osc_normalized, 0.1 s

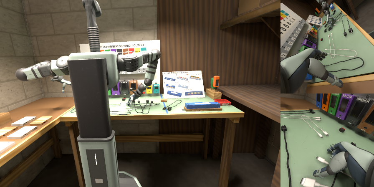R 330 -144 33, -34 45 -83, 91 39 -16, 50, tips 13 -3 104, 12 83 105, 5 37 62, -9 34 55. L 333 382 174, 0 -1 -100, -43 90 -1, 81, tips 13 10 103, 18 -89 104, 3 -90 105, -11 -90 102. Base. Camera -859 -319 447, 97 5 -25, 4 -100 -5

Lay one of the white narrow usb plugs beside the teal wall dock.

[-0.002, 0.019, -0.004, 0.032, -0.079, 0.009, -0.25, 0.000, 0.000, 0.000, -0.001, -0.001, -0.006, 0.000, 0.000, 0.000, 0.000, 0.000, 0.000, 0.000, 0.000, 0.000, 0.000, 0.000, 0.000, -1.00, 0.000, 0.000, 0.000, 0.000, 0.000, 0.000, 0.000, 0.000, 0.000, 0.000, 0.000, 0.000, 0.000, 0.000, 0.000]
